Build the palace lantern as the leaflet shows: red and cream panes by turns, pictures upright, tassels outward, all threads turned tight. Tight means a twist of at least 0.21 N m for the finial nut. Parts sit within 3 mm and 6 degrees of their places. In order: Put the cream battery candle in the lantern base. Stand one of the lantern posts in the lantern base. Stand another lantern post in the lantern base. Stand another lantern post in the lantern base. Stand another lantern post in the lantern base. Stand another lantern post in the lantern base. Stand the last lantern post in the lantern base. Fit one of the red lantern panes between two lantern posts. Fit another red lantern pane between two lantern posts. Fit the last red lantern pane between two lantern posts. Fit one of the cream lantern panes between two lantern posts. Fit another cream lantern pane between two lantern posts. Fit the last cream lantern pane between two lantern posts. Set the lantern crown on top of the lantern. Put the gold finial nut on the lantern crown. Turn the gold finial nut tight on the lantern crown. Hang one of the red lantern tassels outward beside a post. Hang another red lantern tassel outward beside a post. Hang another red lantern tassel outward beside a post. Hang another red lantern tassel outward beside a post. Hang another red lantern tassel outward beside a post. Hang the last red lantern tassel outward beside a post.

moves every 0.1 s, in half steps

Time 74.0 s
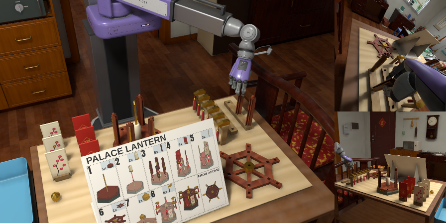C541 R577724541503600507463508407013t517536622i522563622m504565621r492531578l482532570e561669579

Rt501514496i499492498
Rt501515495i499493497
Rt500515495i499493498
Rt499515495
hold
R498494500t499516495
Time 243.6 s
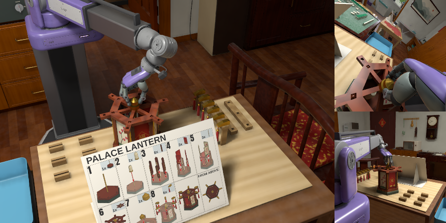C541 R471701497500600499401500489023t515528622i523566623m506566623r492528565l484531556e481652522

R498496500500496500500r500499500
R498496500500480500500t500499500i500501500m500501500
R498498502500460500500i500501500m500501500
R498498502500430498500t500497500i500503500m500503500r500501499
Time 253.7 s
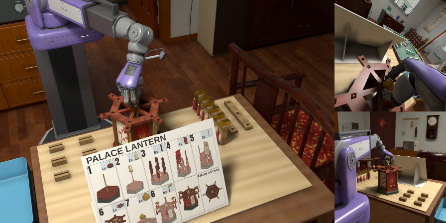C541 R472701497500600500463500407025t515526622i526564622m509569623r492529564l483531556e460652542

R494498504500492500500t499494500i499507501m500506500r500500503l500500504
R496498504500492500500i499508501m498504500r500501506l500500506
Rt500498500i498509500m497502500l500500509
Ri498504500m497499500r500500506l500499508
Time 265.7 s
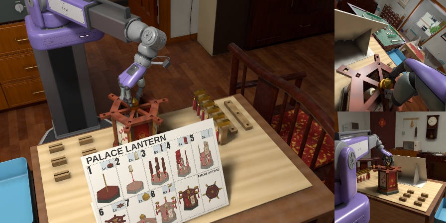C541 R471701498500600500423499436020t511529621i522564623m510564623r492528565l483531557e472652536

hold
Rt515540478m501482491
hold
hold
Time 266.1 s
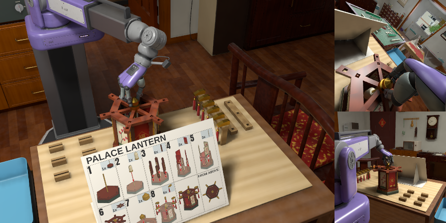C541 R471701498500600500422500437019t513528622i522565623m508561622r492528564l483531556e472652536

R502496496t506522492i500487497m498491496r500500499
R504496496t497501500i500499500m496499500r501500500
Rt497500500i499500500m497500500r499500500
Rt499499500i499500500m499500500r499500500
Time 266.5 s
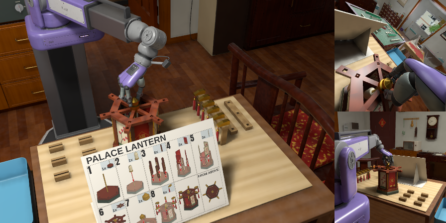C541 R471701498500600500422500437023t510527622i522566623m505562623r492528564l483531556e472652536

R500496498500500500500i499500499m499500499r499500500
Rt501500499i500501499m499501499
Rt501496499i500504499m499504499l500500501
Rt503493499i501509500m500510500r500500504l499501504
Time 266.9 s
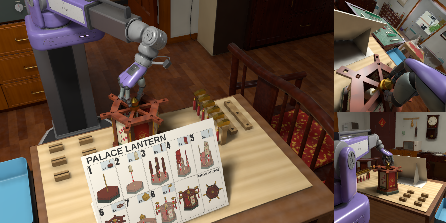C541 R471701498500600500422500438026t511525621i521568622m504565622r492528565l483531557e472652535

R498498500t504493500i502509500m501513500r500502509l500500506
R498496500t503497501i502505501m502508501l500500510
R498480502t502500501i501500500m502502500r500502508l500501507
R498464502r500502505l500501506
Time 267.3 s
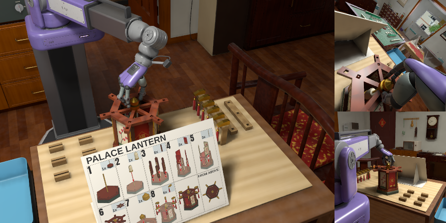C541 R471701497500600500422500437042t514520622i523576623m505576623r492530573l482531564e472651535

R498454502i500498500r500501503
R504454506500496500500m500499500r500501502l500500504
R523458522500486500500
R543468539502474500500
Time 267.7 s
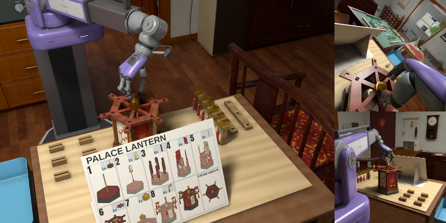C541 R473691499500600500425500434038t515521622i523574623m506574622r492531578l482532570e473643537

R568478559502458500500
R583488572504450500500
R592502581504444500500
R593514579504444500500
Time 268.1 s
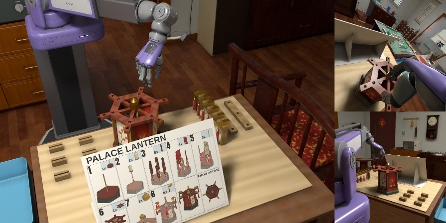C541 R487688511499600502446501416038t515521622i523574623m506574622r492532578l482532570e481641552

R593526579504444500500
R593534577504446500500
R591542577504446500500
R589548575504448498500
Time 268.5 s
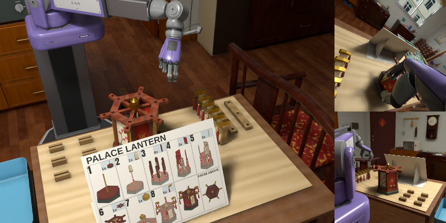C541 R509695529496600503487503401038t515521622i523574623m506574622r492532578l482532570e489646567

R585558574504450500500
R581564570504452500500
R574568563502456500500
R562564553502462500500
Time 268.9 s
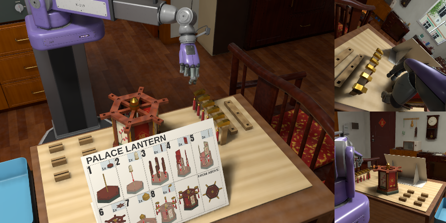C541 R526708543493600504520505402038t515521622i523574623m506574622r492532578l482532570e497656578

R547556541502470498500
R532548528502480498500
R517538515502488498500
R508532507
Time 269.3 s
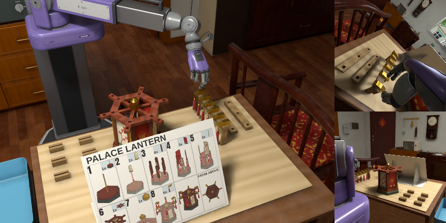C541 R534718549492600503535506407038t515521622i523574623m506574622r492532578l482532570e501665581

R500518502
hold
hold
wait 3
R500498500
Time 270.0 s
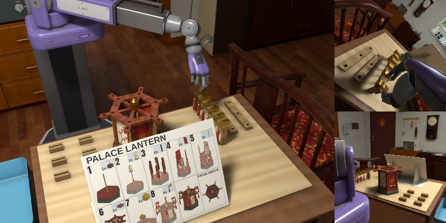C541 R534721550493600504536506407038t515521622i523574623m506574622r492532578l482532570e501667581

hold
hold
hold
Rt500503500i500495500m500498500
Rt500505500i500494500m500496500
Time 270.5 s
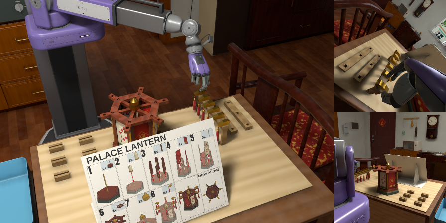C541 R535721550493600504536506407037t515521622i523573623m506574622r492532578l482532570e501667581

R498500502
R498502502t500504500m500496501
R498512500t501503499i500497499m500499500
R498522500t501510497i500494499m500496499r500499497l501500498
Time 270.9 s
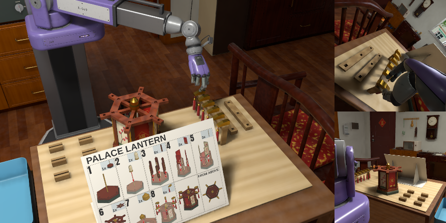C541 R535723550492600504536506407026t515527622i523567623m506569623r492532578l482532570e501668582

R498530502t500499500i501500500m500499500r499500500l501501501
R500528502t500504499i500499500m500497499r500499499l501500500
R498518500500498500500t499496502i500504501m500501501r500500501l500501502
R498506500l500500501
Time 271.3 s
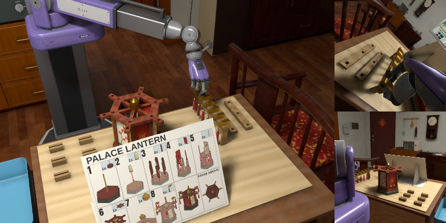C541 R535728550492600504537506407023t515529621i524567623m506567622r491531578l482532570e501673582

Ri500502500
Rt500499500
Rt501508500i498496500m498495500
Rt501511500i498490498m498490497
Rt501511500
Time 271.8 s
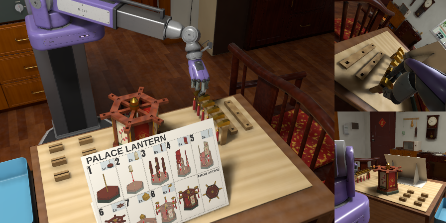C541 R535728550492600504537506407021t515530622i523566623m505566623r491531578l482532570e501673582

Rt501507500i499490498m500490496
Rt501509499i499490497m500491496
Rt502515496m500491496
Rt502519494i500491497
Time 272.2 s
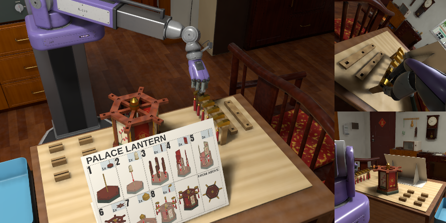C541 R535728550492600504537506407009t516534624i521559622m504559621r491531578l482532570e501673581

Rt502520494m501492496
Rt501520493
hold
hold
R498480500
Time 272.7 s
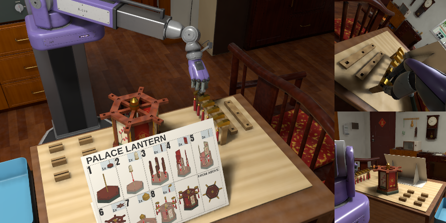C541 R535728550492600504537506407009t516536624i523560622m504559621r491531578l482532570e501673581

R498462502
R492454501500502500500
R484458503500504500500
R458460503500512500500
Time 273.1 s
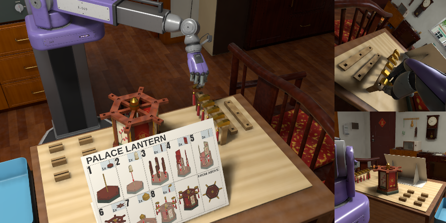C541 R533720550492600504536506407009t516536624i523560622m504559621r491531578l482532570e500667582

R430462503502522500500
R402458499504530500500
R386458494506536500500
R377458485506538502500
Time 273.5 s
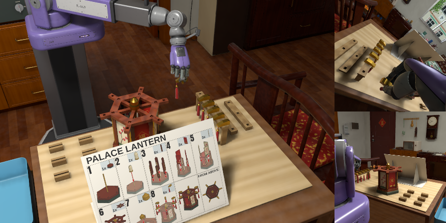C541 R516712550494600507518508402009t516536624i523560622m504559621r491531578l482532570e487660583

R377460477506540502500
R376462467508540501500
R378464461508540501500
R379466455506540500500
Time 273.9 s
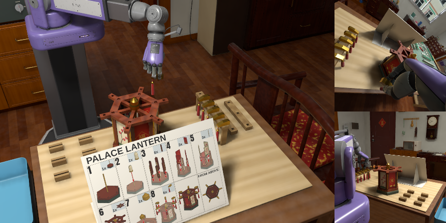C541 R488704543498599514487514402009t516536624i523560622m504559621r491531578l482532570e470652577

R383466447506540500500
R386468442506540500500
R388470434504540500500
R395474430504538500500
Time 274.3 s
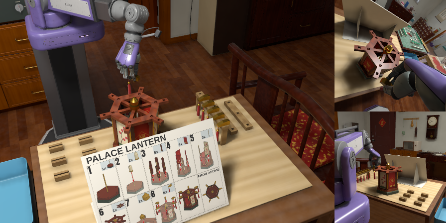C541 R468698533503598518463518409009t516536624i523560622m504559621r491531578l482532570e454647566

R405478431504534498500
R421482434504528498500
R436490443502522500500
R455498457500518500500
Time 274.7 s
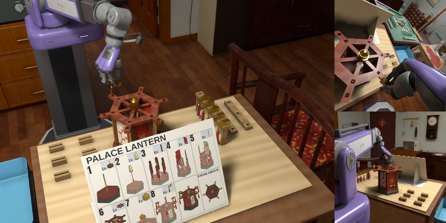C541 R451695519508598520445521419009t516536624i523560622m504559621r491531578l482532570e443643553

R466506467500514500500
R481516483
R490522493
R496514500
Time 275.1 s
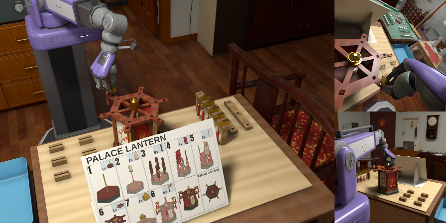C541 R448699516509598520441521422009t516536624i523560622m504559621r491531578l482532570e441646549

R498504500
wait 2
R500500500
R500504498498500502500
R502508498
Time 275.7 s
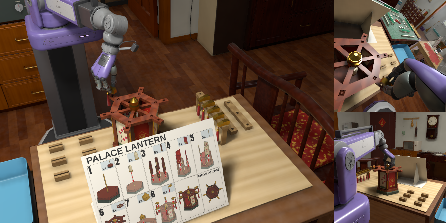C541 R449699515509598519441520422009t516536624i523560622m504559621r491531578l482532570e441647549

R502510498498500502500
R500510500
R496510500
R496510502
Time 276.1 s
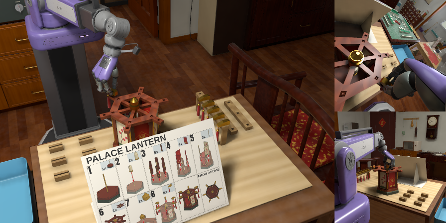C541 R449702515508598518441519422009t516536624i523560622m504559621r491531578l482532570e442649549

R498508500
R498506500
R498506500
R496506500
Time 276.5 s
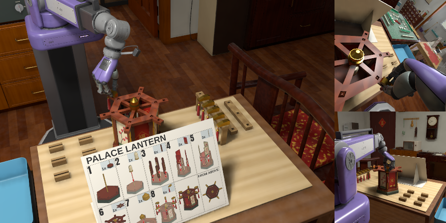C541 R449704515508598518441519422009t516536624i523560622m504559621r491531578l482532570e442651549

hold
R498500502
hold
hold
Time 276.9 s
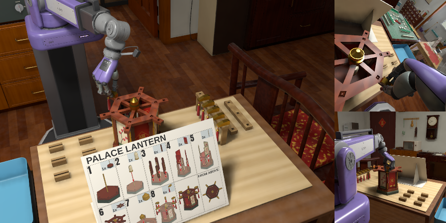C541 R449704515508598518441519422009t516536624i523560622m504559621r491531578l482532570e442651549

Rt498505498i499492498m500492497
R498496500t499502499i500496499m500497498
Rt500501500i500501500m500501500
Rt500501499
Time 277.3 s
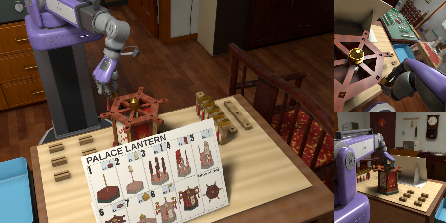C541 R449704515508598518441519422011t515533625i523559622m504559620r491531578l482532570e442651549

Ri500502500
R496496500t500500499i500501500m500501500
R496480500t500499500i500502500m500502500
R498464502t500495500i500506501m500507501
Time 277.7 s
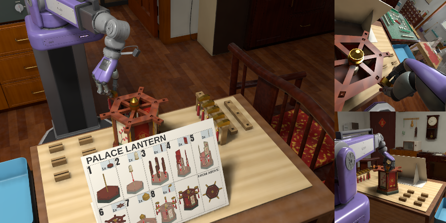C541 R449703515508598518441519422014t516533624i523562622m504561621r491531578l482532570e442650549

R504458506500494500500t500492499i500510501m501510502
R511464513500482500500i501508501
R530470526500458502500t500497498m502504501
R547474541498436502500i501501500
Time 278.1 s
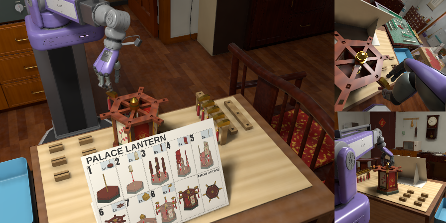C541 R452695518504598519453519414030t516526623i523571623m505571623r491531578l482532570e443644552

R560480554498418502500i500499500m501499500
R568486563498406502500i500498500m500498500
R572492563498402500500t499500500i500498500m500498500
R572498563498404500500i500498500
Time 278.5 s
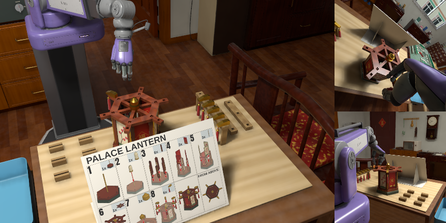C541 R465692529491598516512517402028t516527622i524570623m506569623r491531578l482532570e444642565

R572502565498402498500
R569506567498402498500
R569510567498402498500
R570514565496402496500
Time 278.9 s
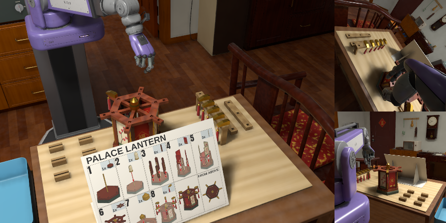C541 R478693541483598506566515426027t515527622i524568623m506568623r491531578l482532570e447643572

R570516565496402496500
R568518565496402496500
R567522567496402496500
R568526565494402496500
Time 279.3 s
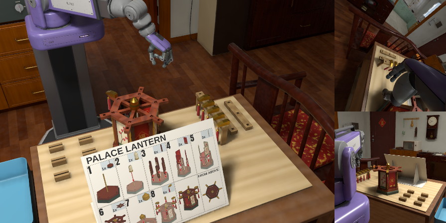C541 R493697554486599491598513485027t515527622i524568623m506568623r491531578l482532570e453647573

R566528565490402493500
R564530565489402491500
R562534565487402487500
R562536561487404483500
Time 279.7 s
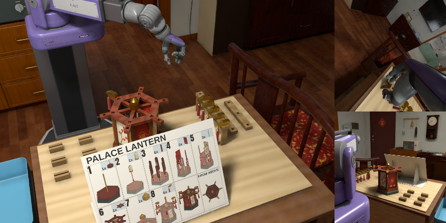C541 R507703567501597477585511551027t515527622i524568623m506568623r491531578l482532570e465653574

R562538561491404483500
R562538557497404486500
R566538557502404494500
R566538555506408504500
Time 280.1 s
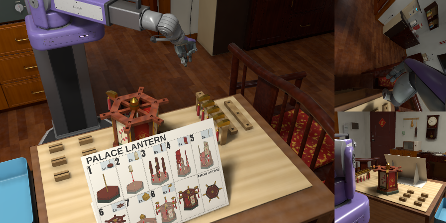C541 R521711579526595481535509593027t515527622i524568623m506568623r491531578l482532570e483660573

R564534553507414521500
R561528548504424534500
R546518535500442528500
R530510526499458516500
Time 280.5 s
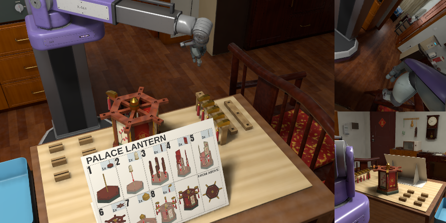C541 R535718591516599498473507596027t515527622i524568623m506568623r491531578l482532570e514665575

R513504513500478506500
hold
hold
hold
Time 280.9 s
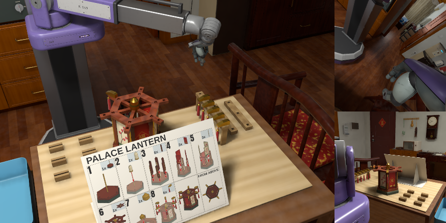C541 R537719592514599499463506593027t515527622i524568623m506568623r491531578l482532570e520666577

B503499500
B513496500
B527491500
B541486500
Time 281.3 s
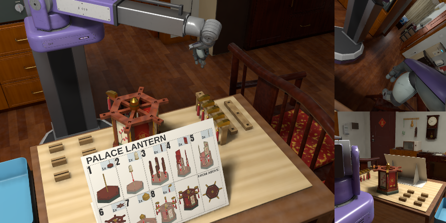C541 R537719588514599498464506593027t515527622i524568623m506568623r491531578l482532570e520665572

B550483500
B555482501
B554482501
B550483500
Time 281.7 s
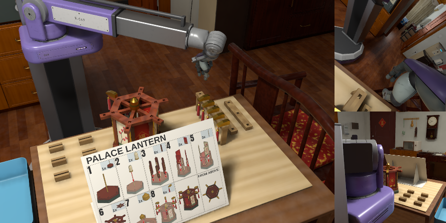C541 R539719561514599499464506593027t515527622i524568623m506568623r491531578l482532570e521666549

B541486500
B529490500
B514495500
hold
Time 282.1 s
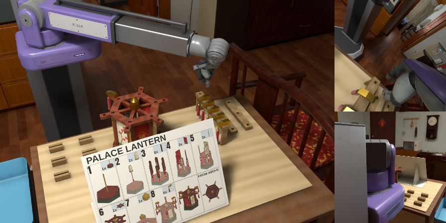C541 R539719551514599499464506593027t515527622i524568623m506568623r491531578l482532570e522666536

hold
hold
hold
R497500482
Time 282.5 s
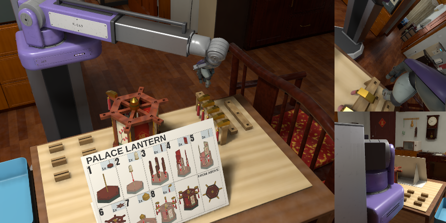C541 R539719551514599499464506593027t515527622i524568623m506568623r491531578l482532570e522666536

R497502464
R498506446
R498512444
R499522460
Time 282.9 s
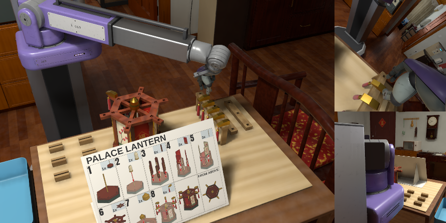C541 R539721540514599499464506593027t515527622i524568623m506568623r491531578l482532570e522667527

R497530484
R498534498
R498530500
R498516500
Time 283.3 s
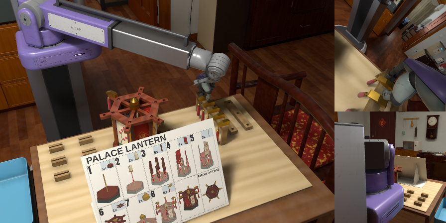C541 R539727539514599499463506593027t515527622i524568623m506568623r491531578l482532570e523673526

hold
hold
hold
Rt501511501i498496500m498496501
Ri498490498m498490497
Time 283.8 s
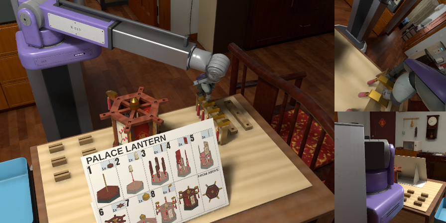C541 R539728539514599499464506593021t515531623i523567623m505567623r491531578l482532570e523674526

Rt501511500
Rt501507499i499490498m500490496
Rt501508498i499490497m500491496
Rt502514496m500491496
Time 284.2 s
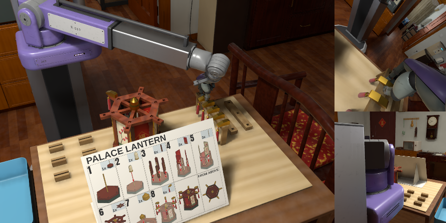C541 R539728540514599499464506593010t516534624i521559622m504559620r491531578l482532570e523674526

Rt502517495i500491497
Rt502520494
Rt501520493
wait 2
R498480500
